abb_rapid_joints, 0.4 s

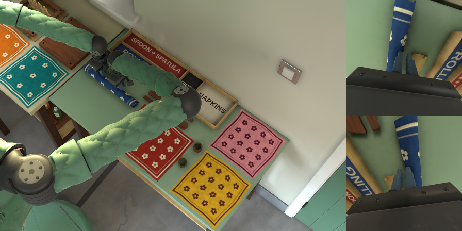R joints 89 36 -118 102 82 -62 -6, 736 -141 43, 0 0 -100, -97 26 0, 11. L joints 86 20 -114 91 85 -65 -32, 768 -24 43, 0 0 -100, 96 -26 0, 11. Torso joints 733. Base. Camera -161 -813 1809, 43 19 -88, 42 -91 0
T_ROB_R: MoveAbsJ [88.7,36.1,-117.7,102.0,81.6,-62.3,-6.4], vmax, fine, tool0;
T_ROB_R: g_MoveTo 10.6;
T_ROB_L: MoveAbsJ [86.2,20.2,-113.8,91.2,84.9,-64.7,-32.2], vmax, fine, tool0;
T_ROB_L: g_MoveTo 10.9;
Set_torso [732.7];
Set_base [0.0,0.0,0.0];

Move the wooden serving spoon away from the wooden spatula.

T_ROB_R: MoveAbsJ [90.0,36.4,-117.9,102.7,82.7,-62.6,-6.7], vmax, fine, tool0;
T_ROB_R: g_MoveTo 12.5;
T_ROB_L: MoveAbsJ [86.9,20.3,-113.4,91.7,85.4,-65.5,-32.1], vmax, fine, tool0;
T_ROB_L: g_MoveTo 13.9;
Set_torso [735.0];
